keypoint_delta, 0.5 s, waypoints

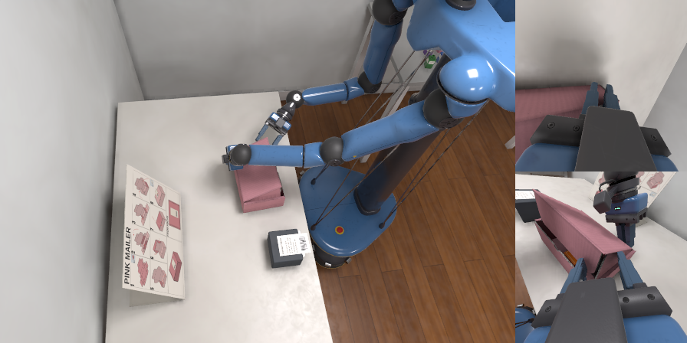R 100 1283 872, -54 35 -76, -83 -36 43, 59. L -44 1329 815, -23 87 43, -17 -47 87, 15. Base. Camera 2180, 5 87 50, 100 -5 0

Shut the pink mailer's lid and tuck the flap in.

R502491499517514506518537501 L501501500501499500501500500 B500500500
